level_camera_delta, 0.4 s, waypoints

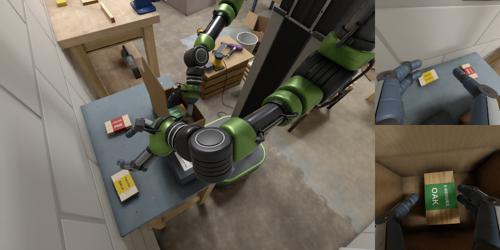R -36 615 440, -50 82 -28, -49 0 87, 76, tips 0 -47 146, 12 47 147, -12 46 147. L -141 414 187, -83 56 -2, -4 -3 100, 60, tips 0 39 145, 12 -38 147, -12 -38 147. Base. Camera 662, 2 85 53, 100 -2 0

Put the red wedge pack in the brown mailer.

R485349523495499484506t500496500i500503500m500503500 L500500500500500500501t500500500i500500500m500500500 B500500500
